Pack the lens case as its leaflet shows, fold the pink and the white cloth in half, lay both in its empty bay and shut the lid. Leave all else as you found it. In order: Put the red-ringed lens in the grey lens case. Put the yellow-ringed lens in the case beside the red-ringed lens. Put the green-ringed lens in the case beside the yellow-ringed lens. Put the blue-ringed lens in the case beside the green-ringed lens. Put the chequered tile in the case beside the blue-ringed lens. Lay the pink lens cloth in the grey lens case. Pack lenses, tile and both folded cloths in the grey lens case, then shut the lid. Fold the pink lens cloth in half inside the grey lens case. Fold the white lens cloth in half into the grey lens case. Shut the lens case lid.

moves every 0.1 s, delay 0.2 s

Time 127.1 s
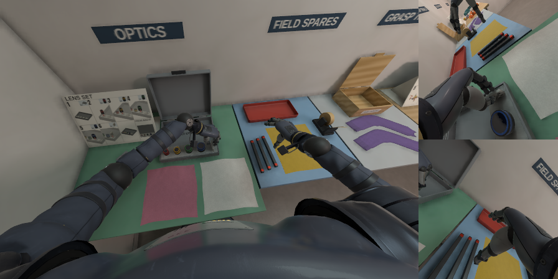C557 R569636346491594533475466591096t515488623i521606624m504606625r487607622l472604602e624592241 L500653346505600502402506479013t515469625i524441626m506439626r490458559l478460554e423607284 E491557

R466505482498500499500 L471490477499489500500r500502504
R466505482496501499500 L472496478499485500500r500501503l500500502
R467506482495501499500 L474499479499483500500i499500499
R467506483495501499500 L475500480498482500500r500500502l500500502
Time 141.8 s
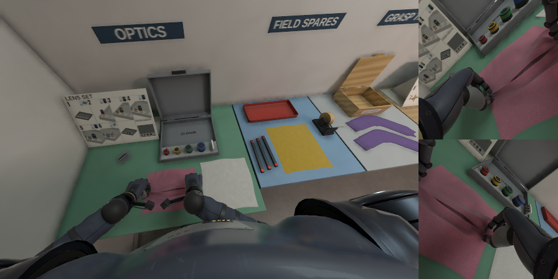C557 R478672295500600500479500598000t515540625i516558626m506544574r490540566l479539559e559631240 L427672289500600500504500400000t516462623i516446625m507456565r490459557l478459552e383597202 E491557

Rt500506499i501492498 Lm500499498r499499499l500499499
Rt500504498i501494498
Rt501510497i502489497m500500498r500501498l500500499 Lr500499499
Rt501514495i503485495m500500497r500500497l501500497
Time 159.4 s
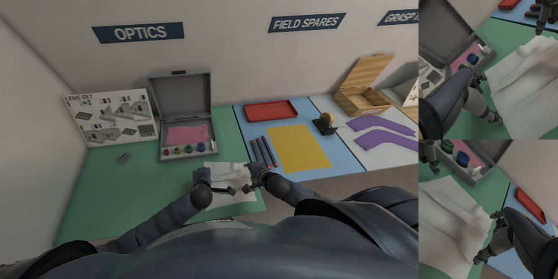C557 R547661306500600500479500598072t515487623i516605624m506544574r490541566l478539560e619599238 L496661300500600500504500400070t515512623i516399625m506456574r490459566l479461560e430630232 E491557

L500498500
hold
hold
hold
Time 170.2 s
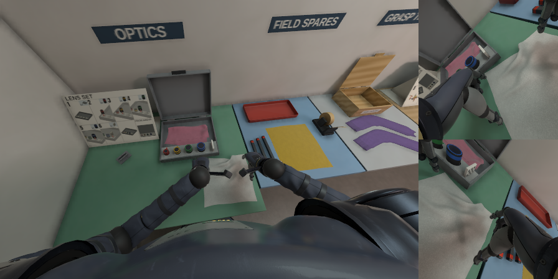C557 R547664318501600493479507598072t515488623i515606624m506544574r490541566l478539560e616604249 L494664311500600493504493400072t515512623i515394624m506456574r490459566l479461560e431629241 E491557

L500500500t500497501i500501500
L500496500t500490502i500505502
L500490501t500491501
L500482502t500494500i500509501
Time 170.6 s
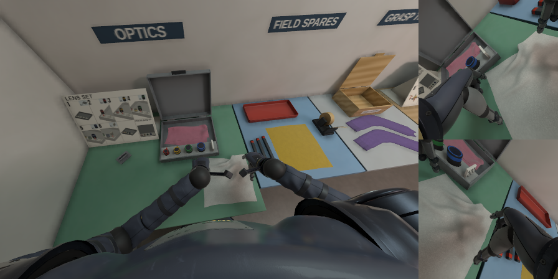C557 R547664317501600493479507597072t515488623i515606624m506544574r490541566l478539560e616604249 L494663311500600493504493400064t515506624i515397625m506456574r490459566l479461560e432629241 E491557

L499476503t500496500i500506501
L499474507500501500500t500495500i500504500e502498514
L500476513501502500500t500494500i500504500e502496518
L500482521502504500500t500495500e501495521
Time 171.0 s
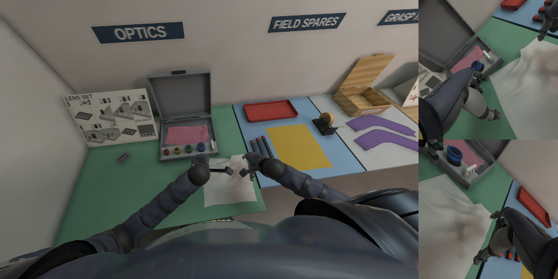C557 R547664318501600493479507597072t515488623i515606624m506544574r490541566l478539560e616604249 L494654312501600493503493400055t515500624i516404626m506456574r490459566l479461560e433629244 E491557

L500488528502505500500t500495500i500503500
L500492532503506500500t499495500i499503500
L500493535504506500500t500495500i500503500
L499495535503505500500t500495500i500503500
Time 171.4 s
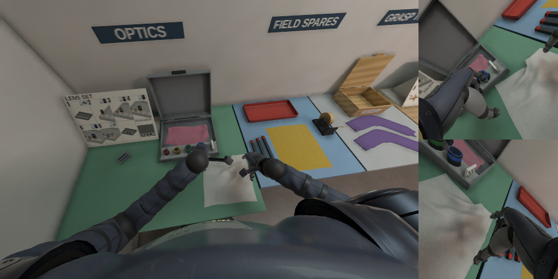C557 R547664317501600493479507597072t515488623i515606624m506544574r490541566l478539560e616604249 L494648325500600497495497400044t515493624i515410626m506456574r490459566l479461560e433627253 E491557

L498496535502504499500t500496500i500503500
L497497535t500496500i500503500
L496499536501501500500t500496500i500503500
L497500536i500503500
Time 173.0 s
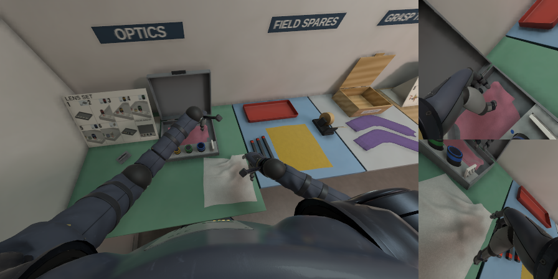C557 R547664318501600493479507597072t515488623i515606624m506544574r490541566l478539560e616604249 L489655377500600500490500400017t515476624i515431626m507456574r490459566l479461560e441608286 E491557

L499515505t500496500i500507500e498492507
L500515501t500496500i500507500e497494505
L499515500t500495500i501507500e498496505
L500515500t500495500i501507500e500497503
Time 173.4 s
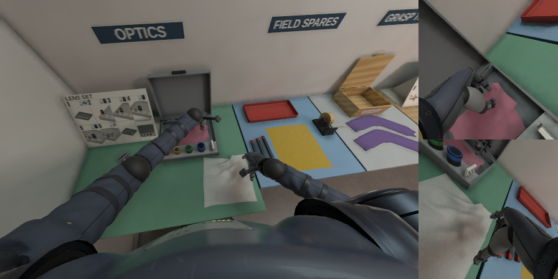C557 R547665318501600493479507597072t515488623i515606624m506544574r490541566l478539560e616604249 L489662380500600500490500400008t515472624i515440626m507456574r490459566l479461560e440604290 E491557

L500513500t500495500i501507499e501497503
L501511500t500495500i501506499e501498502
L500509500t499495500e501498502
L500507500t500495500e501497502
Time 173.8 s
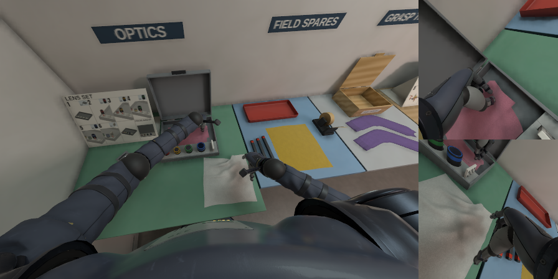C557 R547664317501600493479507597072t515488623i515606624m506544574r490541566l478539560e616604249 L489668380500600500490500400000t515466625i517448626m507456574r490459566l479461560e440602291 E491557

L500505500t500495500i500504499e500497502
L500504500t500494500e500497502
L499503500t500493500e499497502
Lt500492499e499498502
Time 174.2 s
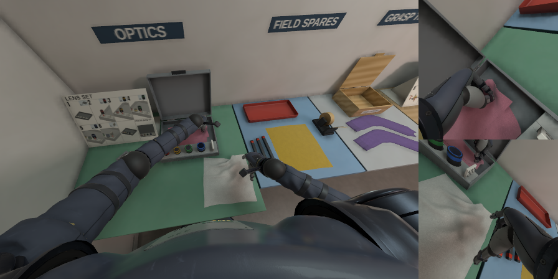C557 R547664318501600493479507597072t515488623i515606624m506544574r490541566l478539560e616604249 L489670380500600500490500400000t515462625i517450625m507456574r490459566l479461560e441601292 E491557

L499502499i500502500
Lt501491497i501507498l500500499
Lt501488495i502512495m500500497r500500497l500500498
Lt502487494i503515494l501500497
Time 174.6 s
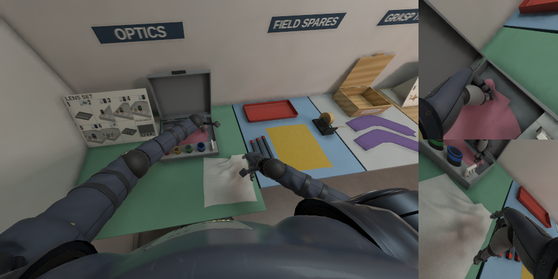C557 R547664318501600493479507597072t515488623i515606624m506544574r490541566l478539560e616604249 L489670380500600500490500400000t514458625i517449626m507456574r490459566l479461560e440601293 E491557

Lm500500497r500500497
Lm500500497r500500497l501499497
Lm500500497r500500497
Lm500500497r500500497l500500498
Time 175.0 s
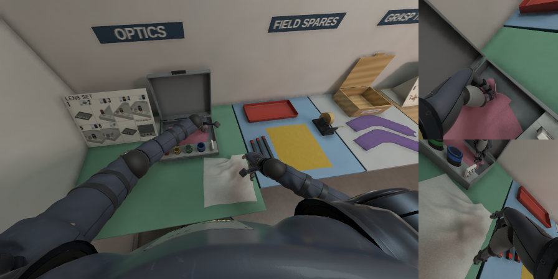C557 R547664318501600493479507597072t515488623i515606624m506544574r490541566l478539560e616604249 L489670380500600500490500400000t515458624i521450625m507456570r490459562l480461556e440601293 E491557

Lm500500497r500500497l500500498
Lm500500497l500500498
L500501499m500500497r500499498l500499498
L500501498
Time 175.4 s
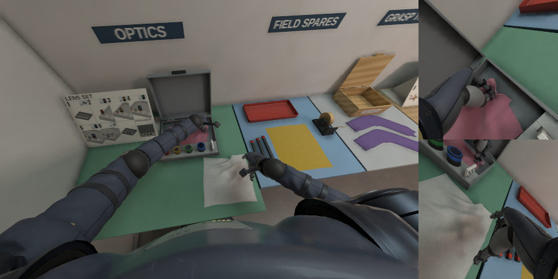C557 R547664318501600493479507597072t515488623i515606624m506544574r490541566l478539560e616604249 L489670380500600500490500400000t515458624i521451625m507456566r491460558l479461553e440601293 E491557

L500500496t502487496i498512495m500499498r499499499l500499499
L500500494r499499499l500499499
L500500493m500499499
L500500492r500499499l500499499
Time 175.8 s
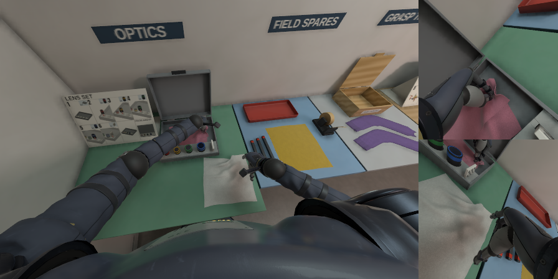C557 R547664317501600493479507597072t515488623i515606624m506544574r490541566l478539560e616604249 L489670378500600500490500400000t511458624i517451625m507455563r490458557l479459552e439602292 E491557

L500500491r500499499
L500500491
L500500491
L500500491
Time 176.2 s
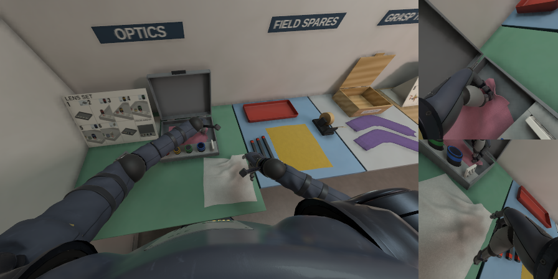C557 R547664318501600493479507597072t515488623i515606624m506544574r490541566l478539560e616604249 L489670374500600500490500400000t511458624i517451625m507455563r490457556l478458551e436604290 E491557

L500500491
L500500492
L500500492
L501500491
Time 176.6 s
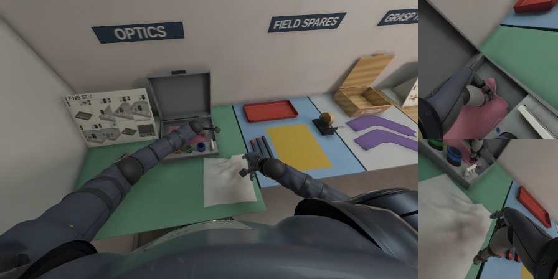C557 R547664318501600493479507597072t515488623i515606624m506544574r490541566l478539560e616604249 L489670371500600500490500400000t511458624i517451625m507455563r490457556l478458551e433605288 E491557

L500500491
L500500492
L500500494
L500501496
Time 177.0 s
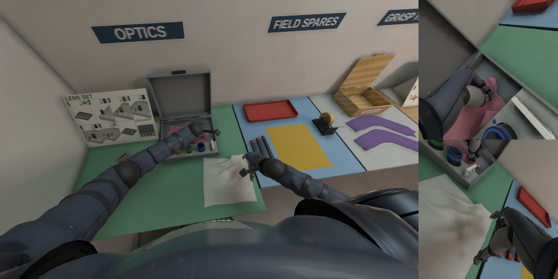C557 R547664318501600493479507597072t515488623i515606624m506544574r490541566l478539560e616604249 L489670368500600500490500400000t511458624i517451625m507455563r490457556l478458551e431607286 E491557

hold
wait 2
L500500501
L500500502
L500500504
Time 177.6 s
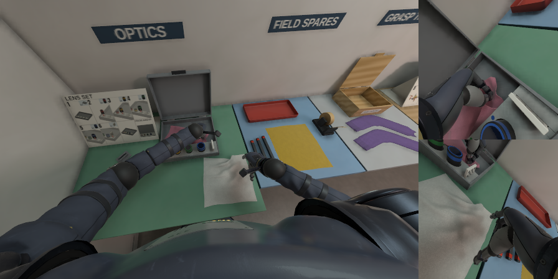C557 R547664318501600493479507597072t515488623i515606624m506544574r490541566l478539560e616604249 L489670367500600500490500400000t511458624i517451625m507455563r490457556l478458551e431607285 E491557

L500500506
L500500508
L500500510
L500500511
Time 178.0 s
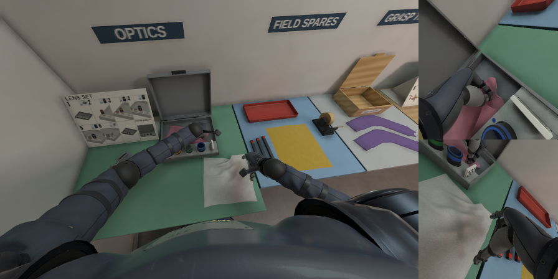C557 R547664318501600493479507597072t515488623i515606624m506544574r490541566l478539560e616604249 L489670369500600500490500400000t511458624i517451625m507455563r490457556l478458551e432606286 E491557

L500500510
L500500510
L499500510
L500500510
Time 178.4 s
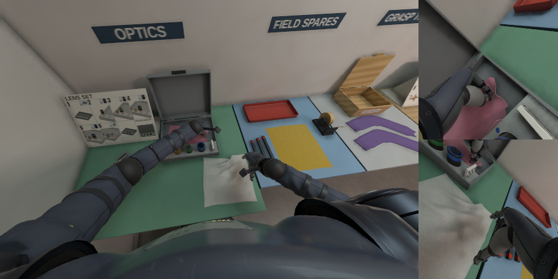C557 R547664318501600493479507597072t515488623i515606624m506544574r490541566l478539560e616604249 L489670374500600500490500400000t511458624i517451625m507455563r490457556l478458551e435604289 E491557

L500500510
L500500510
L500500510
L500500510e507491508
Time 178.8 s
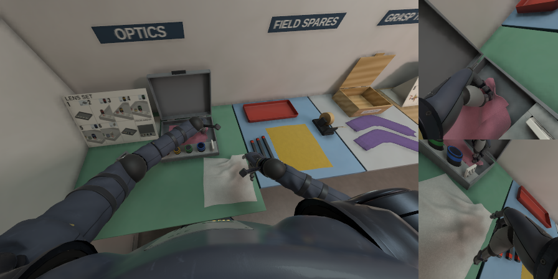C557 R547664318501600493479507597072t515488623i515606624m506544574r490541566l478539560e616604249 L489670378500600500490500400000t511458624i517451625m507455563r490457556l478458551e439602291 E491557

L500500510e506489509
L500501509e507490508
L500500507e506492506
L500499504e503494504
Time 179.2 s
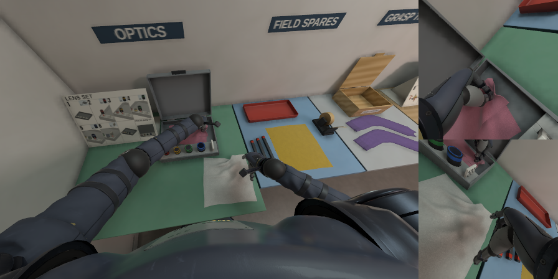C557 R547664318501600493479507597072t515488623i515606624m506544574r490541566l478539560e616604249 L489670382500600500490500400000t511458624i517451625m507455563r490457556l478458551e442598294 E491557

L500498503e500495504
L500496501e497495503
L499494500e495495503
L500494500i502512495e495495503
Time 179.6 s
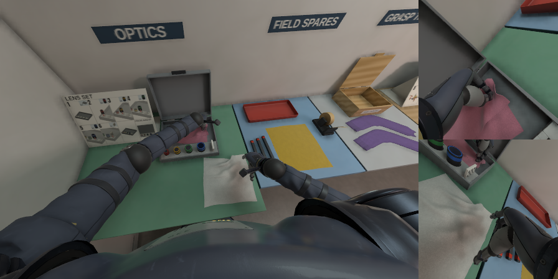C557 R547664317501600493479507597072t515488623i515606624m506544574r490541566l478539560e616604249 L489670383500600500490500400000t511458624i517451625m507455563r490457556l478458551e442596296 E491557

L500497500e497496503
L500499500
Lt505494499i501502499m500500501r500500501l500500501
Li501503499m500501504r500501504l501501503
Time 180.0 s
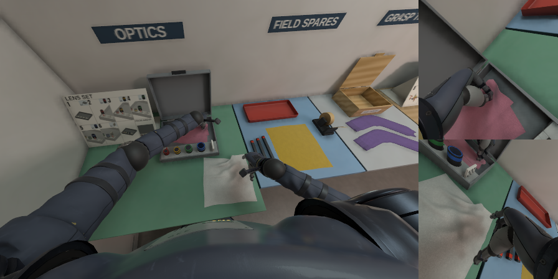C557 R547664318501600493479507597072t515488623i515606624m506544574r490541566l478539560e616604249 L489668383500600500490500400000t511458624i517451625m507455563r490457556l478458551e441594297 E491557

Lt505488496i501509496m500501503r500501503
Lt504495499i500504499m500500501r499500500l501500500
Lm500500501r500500501l500500501
Lt504496499i501504499m500500502l500501501
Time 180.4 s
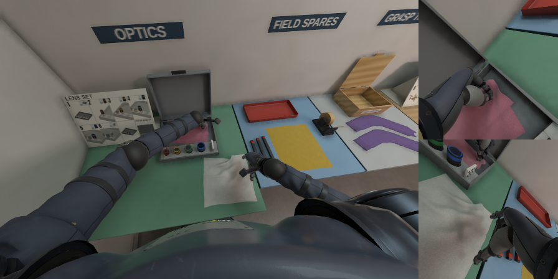C557 R547664318501600493479507597072t515488623i515606624m506544574r490541566l478539560e616604249 L489668383500600500490500400000t511458624i517449625m507456566r490458559l479459553e441594297 E491557

Lt504497498i501503499m500501503r500501503l500501503
Li501502499m500500503r500501503
Lt503497499i500501500m500500503l501501502
Lt503498500i500498501m500500503r500500503l501501502
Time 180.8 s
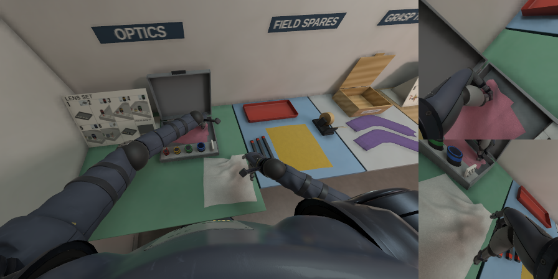C557 R547664318501600493479507597072t515488623i515606624m506544574r490541566l478539560e616604249 L489668383500600500490500400000t512459624i517450625m507456568r490459561l478460555e441594297 E491557

Lm500500503l501500502
Lt503495498i501502499m500500501
L500499499t502495498i500504498m500500499r500500499l500500499
L501499498m500500497r500500498l500500498
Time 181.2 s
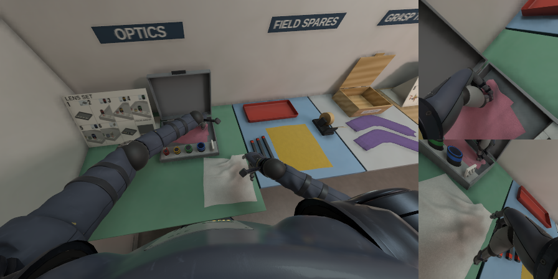C557 R547664318501600493479507597072t515488623i515606624m506544574r490541566l478539560e616604249 L489668383500600500490500400000t512459624i518448626m507456572r490459564l479461558e441594297 E491557

L503499495i500503499r500500497e496498501
L506499491m500500498
L509497489l500499499
L511498487498501500500m500500499
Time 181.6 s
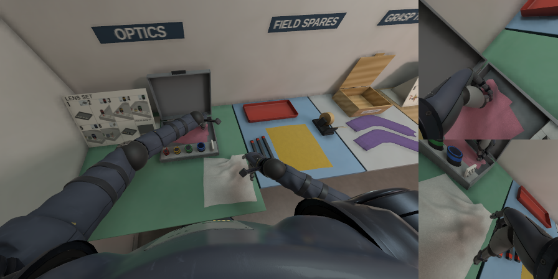C557 R547664318501600493479507597072t515488623i515606624m506544574r490541566l478539560e616604249 L490668382500600500490500400000t512458624i518448625m507456569r490459562l479460556e439594297 E491557

L510499487496503501500
L509501489492507502500t503494498i501508497e505492505
L508501492489509502500t503489496i502512495m500500499r500499498l501500499
L506501495489509502500t504488496i502513495m500500497r500499497l500499498
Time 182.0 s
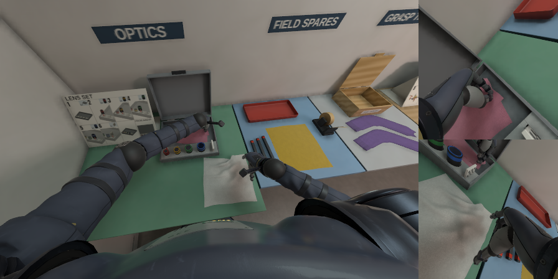C557 R547664318501600493479507597072t515488623i515606624m506544574r490541566l478539560e616604249 L495668376498600494485494401000t512458624i518449625m507456568r490459561l478460555e439594298 E491557

L505504495490508502500
L503504497493506501500t503496499i498502499m500500497r500499497l500499498
L502505498t502497499m500499499r500500499l501500499
L500505500m500500501r500500501l501501501
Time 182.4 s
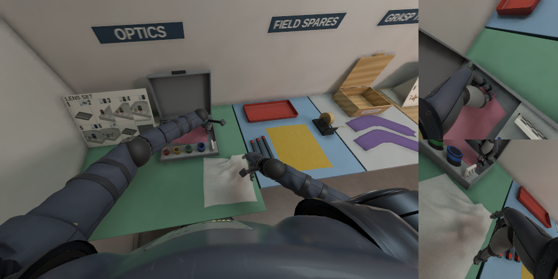C557 R547665317501600493479507597072t515488623i515606624m506544574r490541566l478539560e616604249 L497669373495598481474480405000t513457623i521450625m507456565r490458558l478459553e446591299 E491557

L500505500m500500502r500501502
L500504500t503493498i501508497m500500503r500500502l500501502
Lt503489497i501512496m500500501l500500501
Lt503487496i501513495m500500498r500499498l500499499
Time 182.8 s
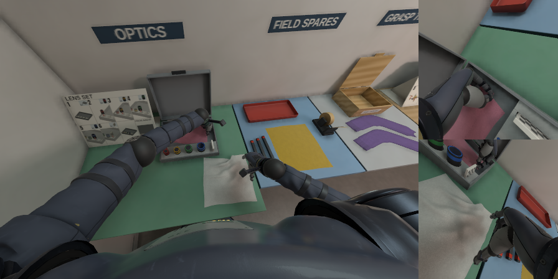C557 R547664318501600493479507597072t515488623i515606624m506544574r490541566l478539560e616604249 L497670374495598480474480406000t512458624i518449625m507456566r490459559l479460554e448591299 E491557

L499502500l500499498
L499502500m500500497r500499497
Lt505487496i500511495m500499498l500499498
hold
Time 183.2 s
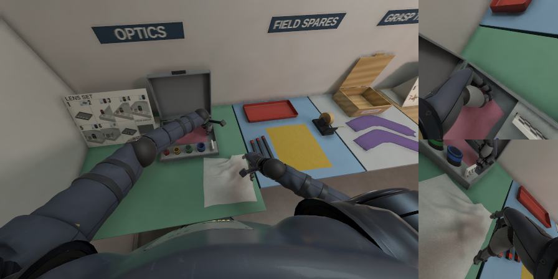C557 R547665318501600493479507597072t515488623i515606624m506544574r490541566l478539560e616604249 L497671374495598480474480406000t511458624i519452625m507456564r490457557l478459552e448591299 E491557

L499502499
L499501498m500500499
L499501496
L500502495
L500502494
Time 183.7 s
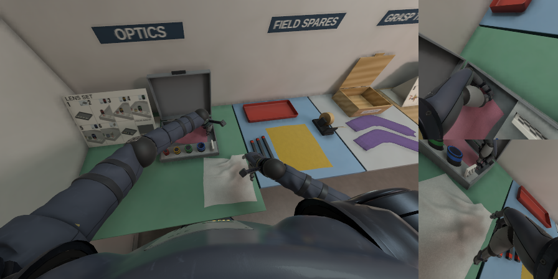C557 R547665318501600493479507597072t515488623i515606624m506544574r490541566l478539560e616604249 L497671373495598480474480406000t511458624i518452625m507455563r490457556l478458551e447592299 E491557

L500501493
L500501493
L500501494
L500501496
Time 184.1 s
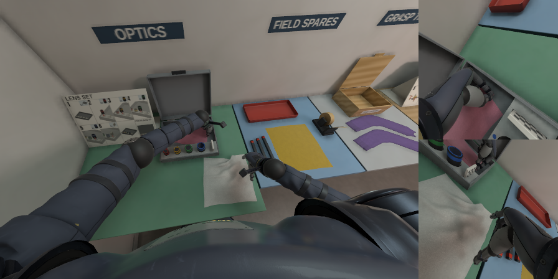C557 R547665318501600493479507597072t515488623i515606624m506544574r490541566l478539560e616604249 L497671371495598480474480406000t510458624i518452625m507455562r490457556l478458551e444593298 E491557

L500501497
hold
hold
hold
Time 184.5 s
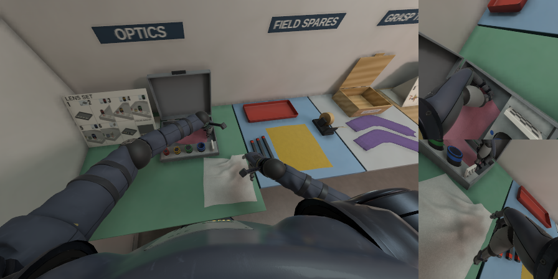C557 R547664318501600493479507597072t515488623i515606624m506544574r490541566l478539560e616604249 L498671369495598480474480406000t510458624i518452625m507455562r490457556l478458551e443593298 E491557

L499501501
L499501503
L499501505
L499501507
L499501508
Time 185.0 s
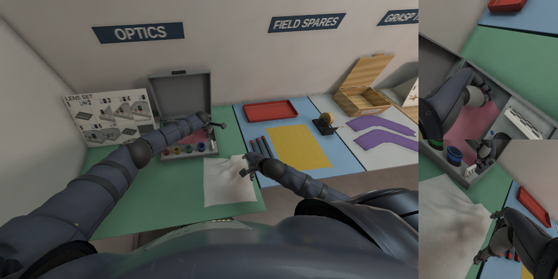C557 R547664318501600493479507597072t515488623i515606624m506544574r490541566l478539560e616604249 L497671370495598480474480406000t510458624i518452625m507455562r490457556l478458551e444593298 E491557

L498501509
L498501510
L498501509
L499501508
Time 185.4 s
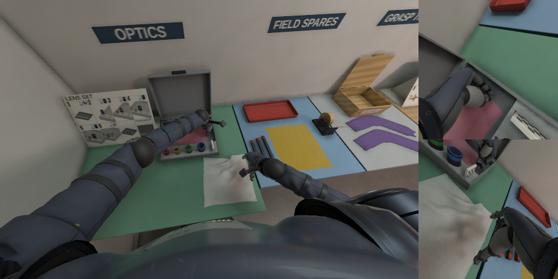C557 R547664318501600493479507597072t515488623i515606624m506544574r490541566l478539560e616604249 L497671374495598480474479406000t510458624i518452624m507455562r490457556l478458551e448592299 E491557

L499501507
L499500505
L499498503
L500495502
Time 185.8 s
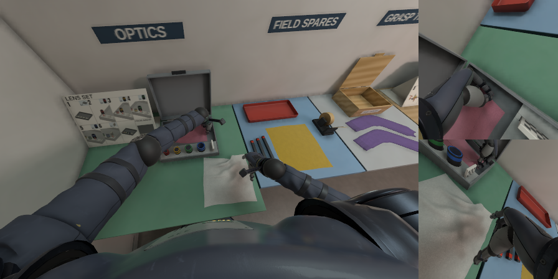C557 R547664318501600493479507597072t515488623i515606624m506544574r490541566l478539560e616604249 L496671376495598480474479406000t510458624i518452624m507455562r490457556l478458551e452590300 E491557

L500492501
L500492500
L499494500
hold
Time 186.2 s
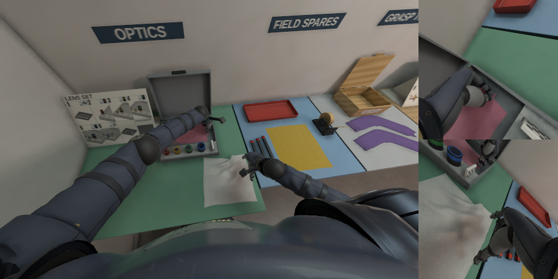C557 R547664318501600493479507597072t515488623i515606624m506544574r490541566l478539560e616604249 L496668376495598480474480406000t510458624i518452625m507455562r490457556l478458551e450590300 E491557

Li501510496
hold
hold
L500499498501501500500t506490497i501508497m500500501
L500499497503501499500t505502499i500496500m500501505r499500503l501502502
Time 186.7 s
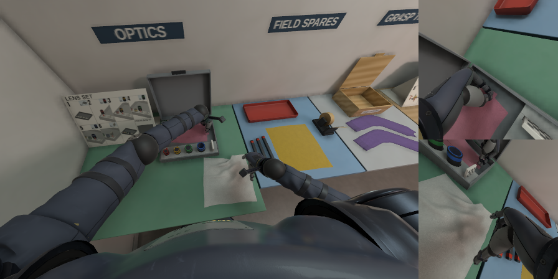C557 R547664317501600493479507597072t515488623i515606624m506544574r490541566l478539560e616604249 L496668377495598480474480406000t510457624i517451625m507455562r490457556l478458551e449590300 E491557

L499499494506502498500t504515500i498482501m500502508r500503505l501502506
L498499491508502497500t503520500i498479500m500500506r500502505l501502507e469507496
L497499489508502497500t501516500m500500503
L498499489508502497500i499493500m500500502r500500502l500501503
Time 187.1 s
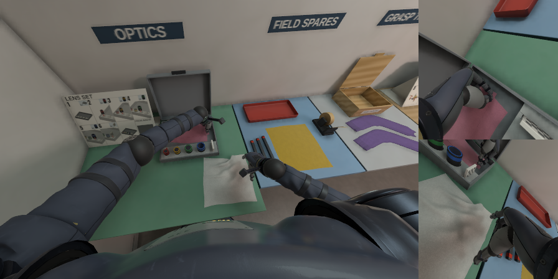C557 R547665317501600493479507597072t515488623i515606624m506544574r490541566l478539560e616604249 L496667375496599487472486405002t514466624i516440626m507457569r490459560l479460555e440592299 E491557

L499499491506502498500t501502500i500499500m500500502r500500502
L500499494504502499500m500500502r500500502
L500500498502501499500i500501500m500500502r500500502
Lt500499501m500500502r500500502
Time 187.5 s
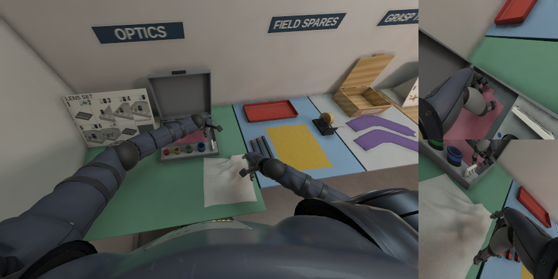C557 R547665318501600493479507597072t515488623i515606624m506544574r490541566l478539560e616604249 L496667372499600497469497405019t515477624i515429626m507456572r490460564l479461559e432594296 E491557

hold
L500499500
hold
L500501499
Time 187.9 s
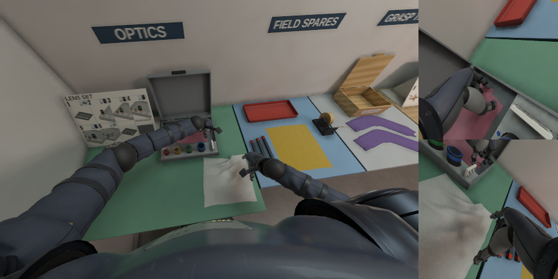C557 R547665317501600493479507597072t515488623i515606624m506544574r490541566l478539560e616604249 L496667371500600498468498405018t515477625i515430626m507457574r490460566l479461560e432595296 E491557

L499503499501500500500
L499504498502501500500
L499505498502501499500
L499506498501501499500
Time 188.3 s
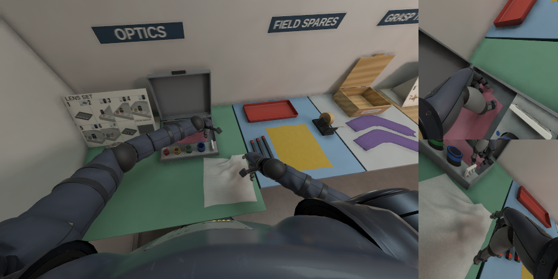C557 R547665318501600493479507597072t515488623i515606624m506544574r490541566l478539560e616604249 L496667371500600499468499405018t515476625i515430626m507457574r490460566l479461560e431595295 E491557

L499507498501501499500
L499506499
L499505499
L500503500
